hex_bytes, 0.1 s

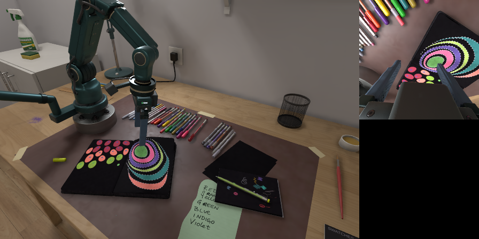R -129 375 495, -17 98 0, 31 6 -95, 80. Camera 434, -1 56 83, 100 2 0

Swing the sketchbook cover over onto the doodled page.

7947F782C76689F787003
